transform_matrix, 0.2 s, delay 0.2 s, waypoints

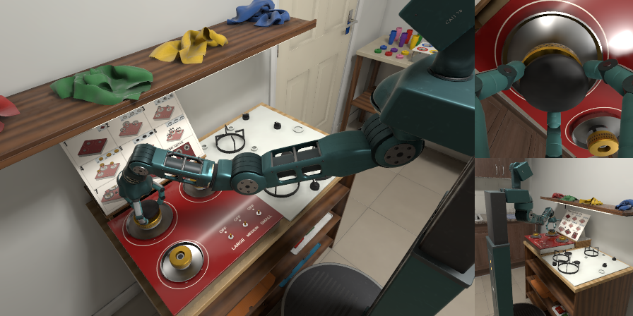R 578 421 136, 0 0 -100, -92 -40 0, 72, tips 0 -44 152, 39 22 152, -38 22 152. Base. Camera -42 585 834, 55 -50 -67, -71 -70 -6
matrix: 0.396 -0.918 0.004 0.578 -0.918 -0.396 0.002 0.421 0.000 -0.004 -1.000 0.136; gripper: 0.072; thumb: 0.000 -0.044 0.152; index: 0.039 0.022 0.152; middle: -0.038 0.022 0.152
base: 0.000 0.000 0.000

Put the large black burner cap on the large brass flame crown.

matrix: 0.397 -0.918 0.005 0.578 -0.918 -0.397 0.002 0.427 0.000 -0.005 -1.000 0.128; gripper: 0.059; thumb: 0.000 -0.034 0.151; index: 0.026 0.015 0.149; middle: -0.026 0.015 0.150
base: 0.000 0.000 0.001
